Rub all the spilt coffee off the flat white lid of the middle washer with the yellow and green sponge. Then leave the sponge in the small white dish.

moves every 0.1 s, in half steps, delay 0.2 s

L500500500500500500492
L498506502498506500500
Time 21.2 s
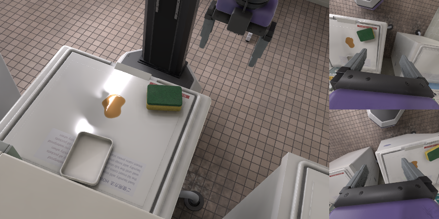C556 R457619416500600500592500460094e416550488 L545609357500600500592500461094e605563415

L493516505498514502500
L486530508495524503500
L482540509493532505500
L480548511491538506500
L479550513491540506500
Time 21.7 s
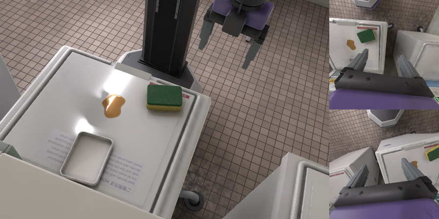C556 R457619416500600500592500460094e416550488 L543613358498600498587500450086e607566414

L477552514491540506500
L477552514491542506500
L475552514492542509500e522542490
L475552514492542509500e520544489
L477552514494540509500
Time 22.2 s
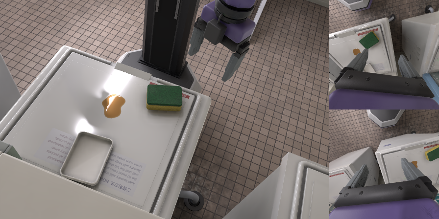C556 R457619416500600500592500460094e416550488 L538625361492599492566500425086e612574412

L477552514494542509500
L477552516496542511500
L477552516496542511500
L477552516496540511500
L475552516496540511500
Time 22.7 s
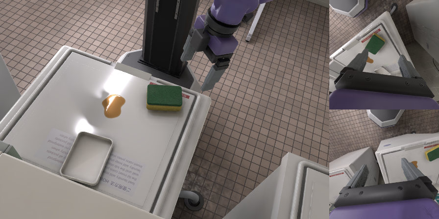C556 R457619416500600500592500460094e416550488 L532637364481598492539500408086e615582411

L477550516496540511500
L477550516498540512500
L479544515498538510500
L481538513499532508500
L488526510499522506500
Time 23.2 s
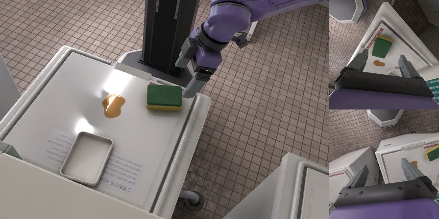C556 R457619416500600500592500460094e416550488 L527648368472596497509500400086e616588409

hold
hold
hold
L492516501
L482534501502502500500
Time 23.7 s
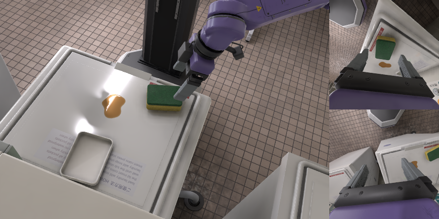C556 R457619416500600500592500460094e416550488 L526651369469595500500500400086e616589409

L471554503e478510478
L467560502500504500500
L469560503500504500500
L471554503
L477542502500502500500
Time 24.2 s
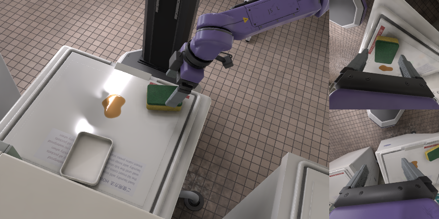C556 R457619416500600500592500460094e416550488 L520662369469595501497500400086e611591404

L484532501
L489518502
L496508501
hold
L500500500500502502460
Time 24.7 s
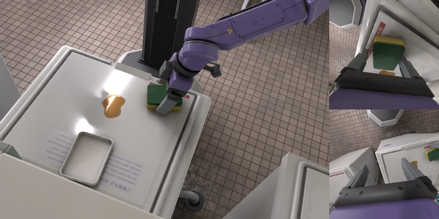C556 R457619416500600500592500460094e416550488 L517668370469595501497500400086e607591401

L500500500500502502460
L500500500500500500460
hold
hold
hold
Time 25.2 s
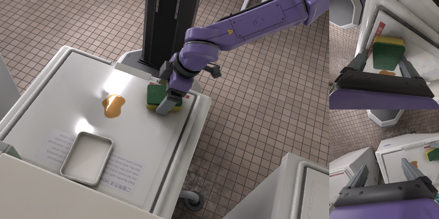C556 R457619416500600500592500460094e416550488 L517668369469595501496500400086e607592401

L500500500500500500483
hold
hold
hold
L500472500500496500500
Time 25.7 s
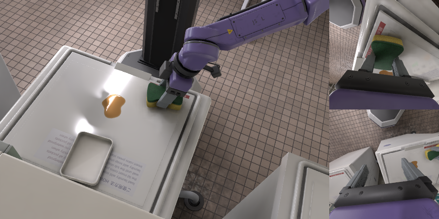C556 R457619416500600500592500460094e416550488 L517668369469595501496500400047e607591401

L498444500500490500500
L485426495500478500500
L471432493500468500500e487466502
L459454491500460500500e471468493
L451476489500458500500e460472487
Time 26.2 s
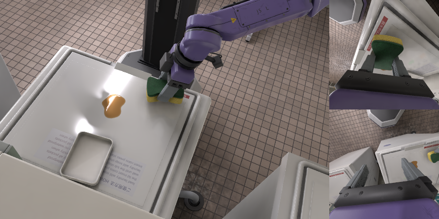C556 R457619416500600500592500460094e416550488 L515658369469595498508500400047e607587402

L449494489500456500500
L448502487500456500500
L447504489500456500500
L447504489500456500500
L447506489500456502500
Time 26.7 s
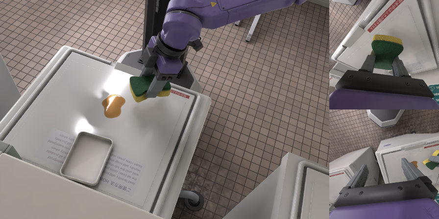C556 R457619416500600500592500460094e416550488 L504656366472595488540500408047e595580399

L447506489498456502500e433478490
L449506489498456500500
L449506489500456500500
L449506489500456500500
L451506489500458502500
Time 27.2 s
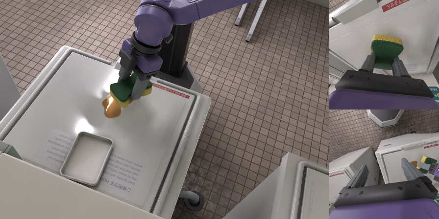C556 R457619416500600500592500460094e416550488 L492657364478595479568500427047e579574397

L457504490500462500500
L465502494500470500500
L478502496500482500500
hold
hold
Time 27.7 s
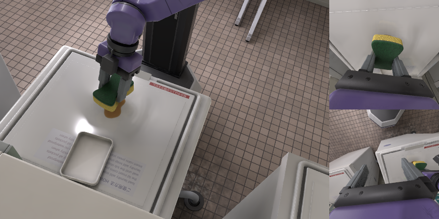C556 R457619416500600500592500460094e416550488 L483658362484595474585500448047e565571398

hold
hold
L500518498e499512494
L501536496e494520491
L503558492500498500500e488528488
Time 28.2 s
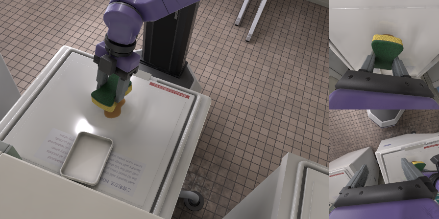C556 R457619416500600500592500460094e416550488 L483658361484595474586500448047e565572398

L502562490e484528487
L497546481e486528487
L489524470
L474506453
L457504446
